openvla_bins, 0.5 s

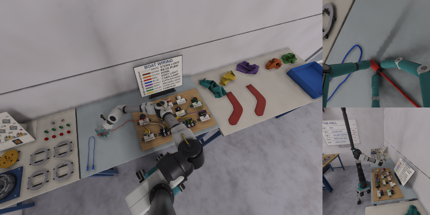R -521 225 1120, -62 57 54, 69 7 72, 22, tips 0 -18 199, 15 7 199, -16 7 199. Base. Camera 1100, 0 -46 -89

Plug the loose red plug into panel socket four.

128 128 128 128 128 128 4 128 130 128 118 123 126 138 123 126 128 128 128
